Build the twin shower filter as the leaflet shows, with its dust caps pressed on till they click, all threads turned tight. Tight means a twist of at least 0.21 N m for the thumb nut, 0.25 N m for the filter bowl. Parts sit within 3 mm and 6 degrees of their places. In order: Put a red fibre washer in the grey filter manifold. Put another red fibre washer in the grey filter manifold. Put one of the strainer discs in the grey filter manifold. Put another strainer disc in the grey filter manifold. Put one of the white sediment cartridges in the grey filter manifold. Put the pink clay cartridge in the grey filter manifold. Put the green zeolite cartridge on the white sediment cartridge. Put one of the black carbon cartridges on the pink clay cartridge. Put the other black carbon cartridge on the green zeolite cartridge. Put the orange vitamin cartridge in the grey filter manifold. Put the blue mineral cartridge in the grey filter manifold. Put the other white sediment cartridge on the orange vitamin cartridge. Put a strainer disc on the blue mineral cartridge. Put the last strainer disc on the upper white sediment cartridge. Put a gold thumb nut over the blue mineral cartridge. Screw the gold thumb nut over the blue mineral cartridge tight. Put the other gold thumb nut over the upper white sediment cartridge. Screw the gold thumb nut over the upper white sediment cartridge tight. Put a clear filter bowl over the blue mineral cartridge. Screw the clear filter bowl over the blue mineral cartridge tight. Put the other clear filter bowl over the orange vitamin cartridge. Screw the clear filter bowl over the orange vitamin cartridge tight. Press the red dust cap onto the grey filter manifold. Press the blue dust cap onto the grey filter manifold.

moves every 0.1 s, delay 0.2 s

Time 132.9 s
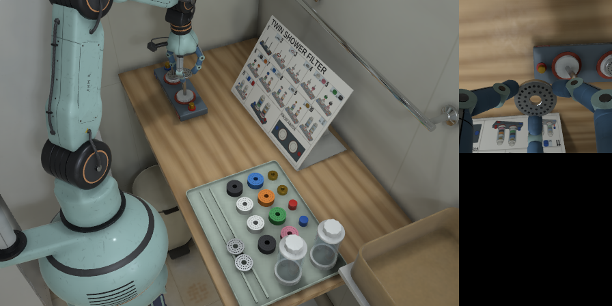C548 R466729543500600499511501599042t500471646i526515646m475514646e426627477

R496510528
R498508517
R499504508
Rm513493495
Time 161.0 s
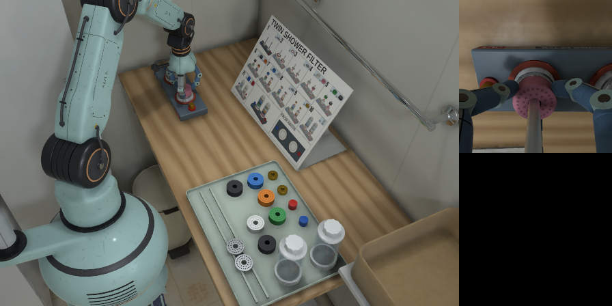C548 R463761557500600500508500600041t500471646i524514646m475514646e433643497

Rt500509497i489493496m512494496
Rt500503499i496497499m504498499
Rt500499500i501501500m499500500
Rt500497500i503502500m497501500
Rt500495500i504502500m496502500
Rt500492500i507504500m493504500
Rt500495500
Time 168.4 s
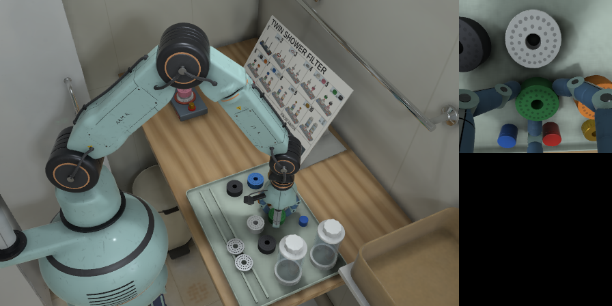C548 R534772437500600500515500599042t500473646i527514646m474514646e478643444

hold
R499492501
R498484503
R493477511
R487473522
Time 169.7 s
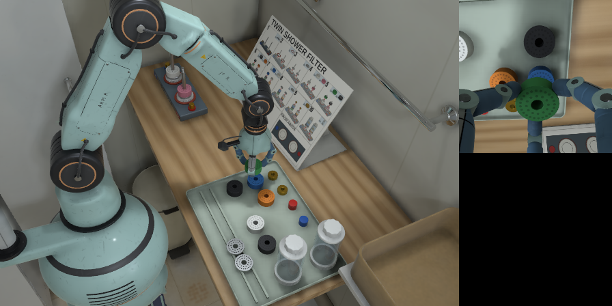C548 R516752468500600499514501599042t500473646i526514646m474514646e456629457

R474486546
R475487545
R475488545501499501500
R475488546
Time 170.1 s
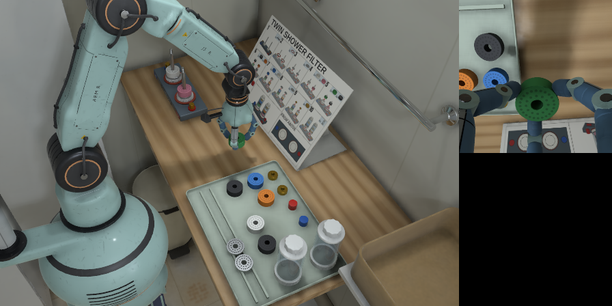C548 R505746487501600499513501599042t500473646i526514646m474514646e445626463

R475486546
R475486546500499501500
R475487545
R476487545501499500500
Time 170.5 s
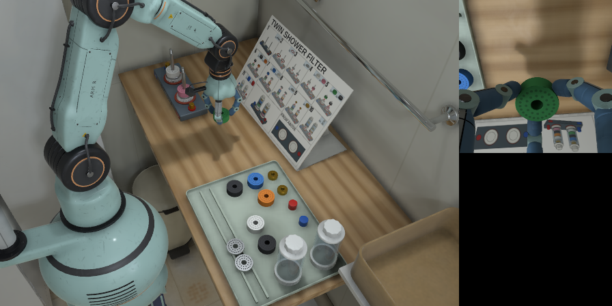C548 R493740507500600499512501599042t500473646i526514646m474514646e437625467

R476486545
R475485545
R475484546501499501500
R476485546
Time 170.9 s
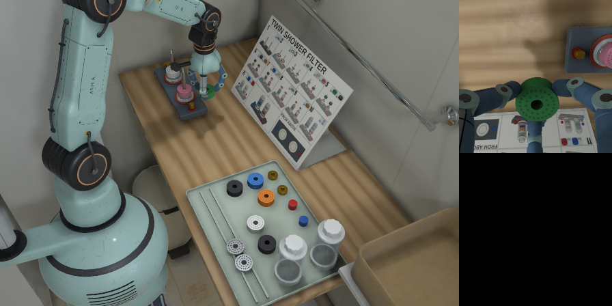C548 R481733529500600499511501599042t500473646i526514646m474514646e431626473

R476488546
R476491545
R475496546500499501500
R475500547
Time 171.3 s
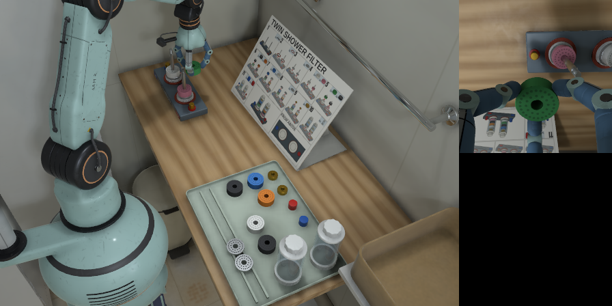C548 R471728547500600499510501600042t500473646i526514646m473514646e430628479

R475503547501499500500
R475505546
R477506541
R480506535
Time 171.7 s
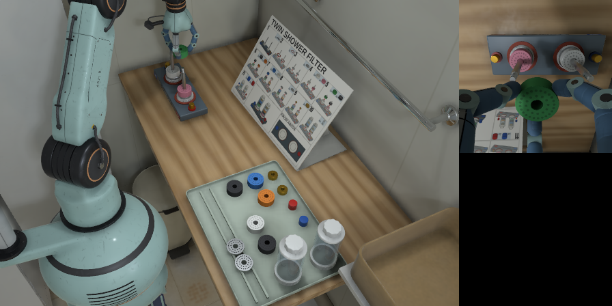C548 R460728567500600499508501600042t500473646i526514646m473514646e428636490

R486505526m518492493
R491505516
R496503507
hold
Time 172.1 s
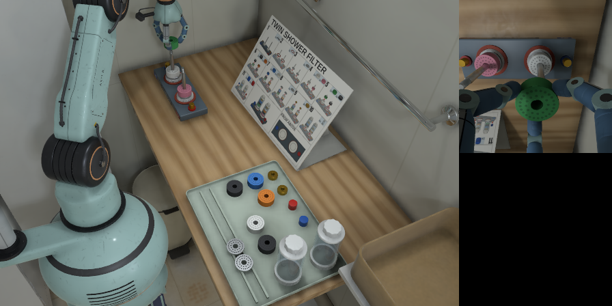C548 R452731581500600499508501600042t500473646i526514646m474514646e427645500

hold
hold
hold
R500503499
R500506498
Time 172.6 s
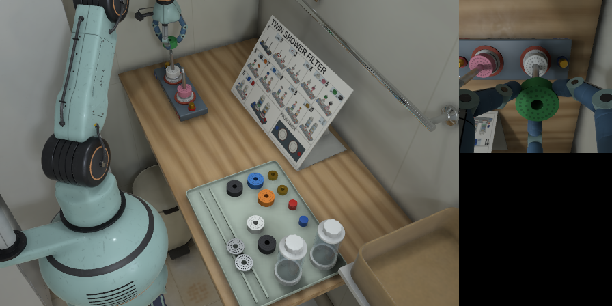C548 R451731582500600500508500600042t500473646i526514646m474514646e427646501

R500508499
R500510499
R500515500
R500520500
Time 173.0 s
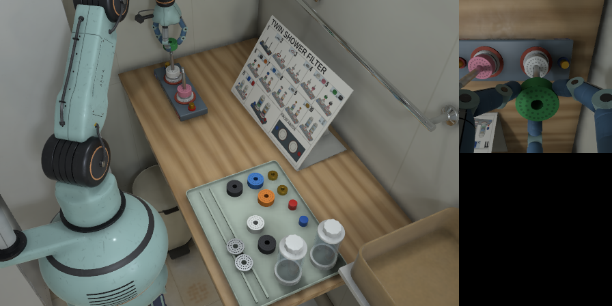C548 R451733581500600500508500600042t500473646i526514646m474514646e427646502

R499525500
R499530500
R500530500
R500529500
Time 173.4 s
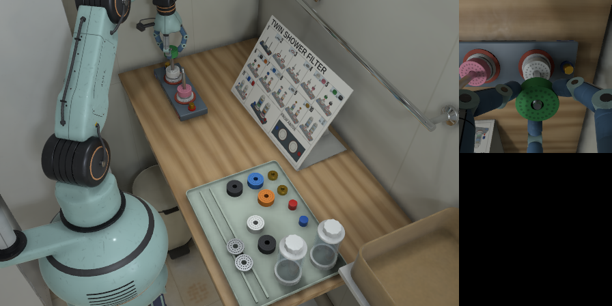C548 R451742581500600500508500600042t500473646i526514646m474514646e427648504

R500523500
R500515500
R500507500
hold
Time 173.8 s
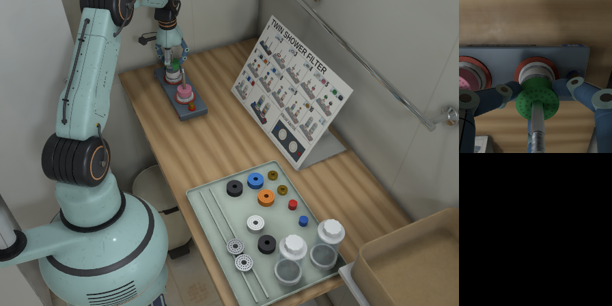C548 R451754581500600500508500600042t500473646i526514646m474514646e428652507

hold
Rt500507497i487495496m514494495
Rt500502499i496498499m505498499
Rt500499500i501500500m499500500
Rt500497500i503502500m497502500
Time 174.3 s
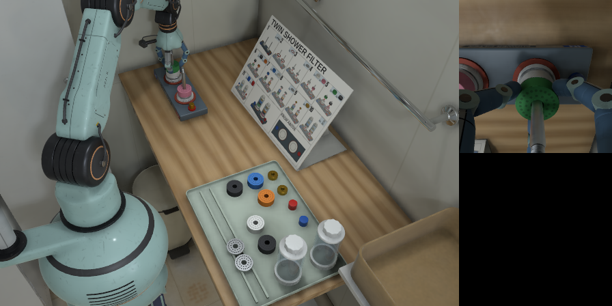C548 R451756581500600500508500600042t500473646i526515646m474515646e428653507

Rt500495500i504503500m496502500
Rt500490500i507505500m493504500
Ri504503500m496503500
hold
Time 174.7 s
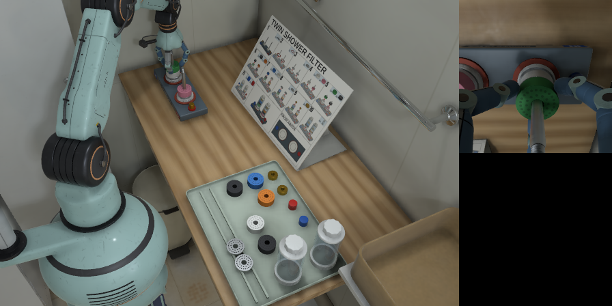C548 R451756581500600500508500600048t500470646i529516646m471516647e428653507

R500499500
R500491500
R500482500
R500474499
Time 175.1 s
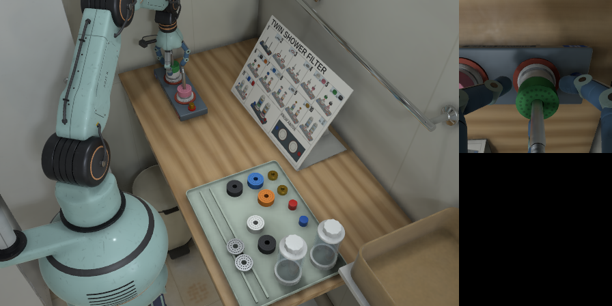C548 R451756581500600500508500600060t500462646i533519646m467519647e428653507

R500469500
R500466500
R501466497
R504468488500498500500
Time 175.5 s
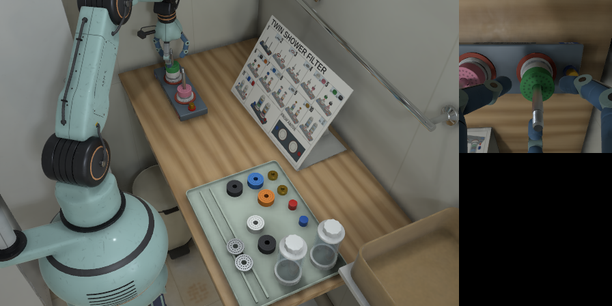C548 R451745581500600500508500600060t500462646i533519646m467519647e428649504

R508470476500497500500
R513477463499496500500
R517486454499495500500
R519495450500494500500
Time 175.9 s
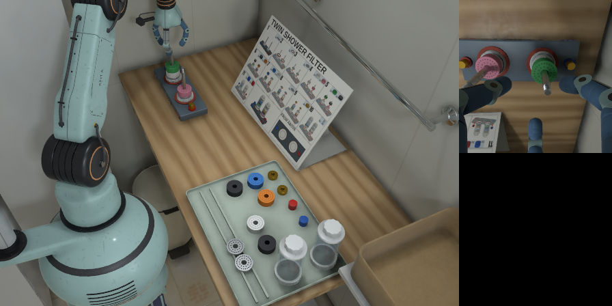C548 R453731576500600500506500600060t500462646i533519646m467519647e427641497

R519500449499494500500
R520506450499493500500
R521510452499493500500
R522514453499493500500
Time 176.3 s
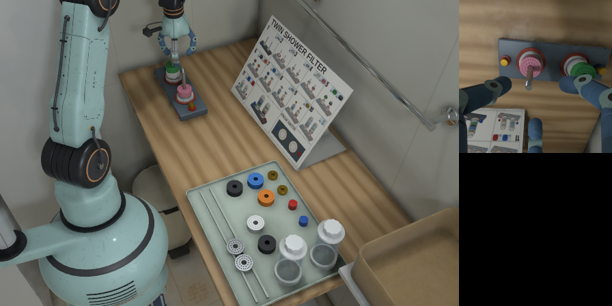C548 R461728555499600500498500600060t500462646i533519646m467519647e426630483

R522517454499492500500
R522519455499492499500
R523519455499492499500
R523519454499492500500
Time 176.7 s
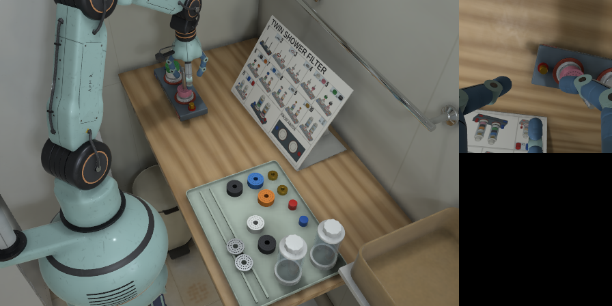C548 R471734534499600500486500599060t500462646i533519646m467519647e428625474

R522520454500492500500
R522520454500492499500
R521519454499492499500
R520519455499492500500
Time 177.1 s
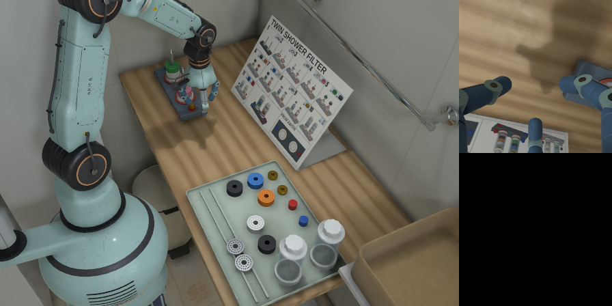C548 R481742514499600500474499597060t500462646i533519646m467519647e431624469

R521520454499492500500
R521520454499493499500
R521520454500493499500
R520519454500494499500
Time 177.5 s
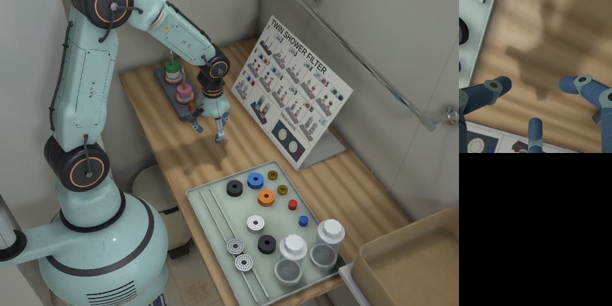C548 R490751494499600500462499593060t500462646i533519646m467519647e438625466

R520519454499494499500
R518518459499495499500
R516516464499497500500
R511512475499498500500
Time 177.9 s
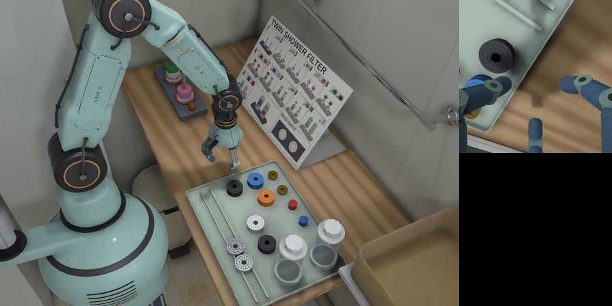C548 R499759474500600501454499589060t500462646i533519646m467519647e449627461

R507509483
R503505492
hold
hold
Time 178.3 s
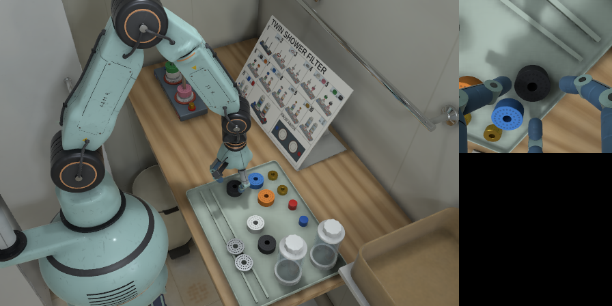C548 R505765462499600500451500587060t500462646i533519646m467519647e457630457

hold
R500507500
R500514501
R501515501
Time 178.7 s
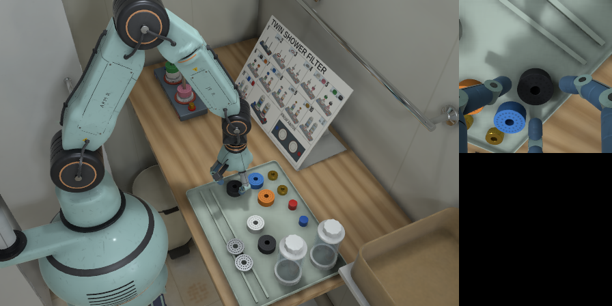C548 R505765462500600500451500587060t500462646i533519646m467519647e457630458

R500513500
R500508500
hold
hold
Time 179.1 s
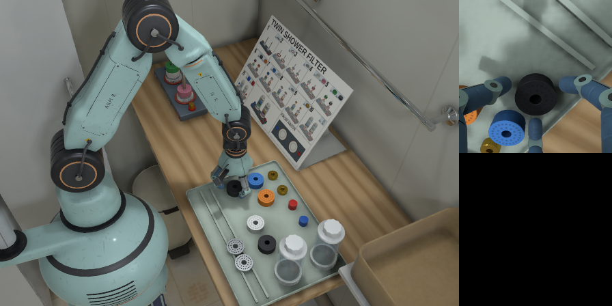C548 R505772462500600500451500587060t500462646i533519646m467519647e462633459

hold
R500500500t500504500i496498500m504498500
hold
Rm504498500
Rt500504500i496498500m504498500
